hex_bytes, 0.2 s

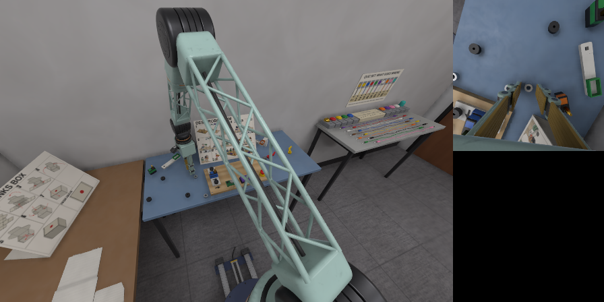R -239 792 721, 0 100 0, -55 0 84, 44. Base. Camera 826, 0 66 75, 100 0 0

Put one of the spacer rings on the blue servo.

7FC802845800800800C03800800800
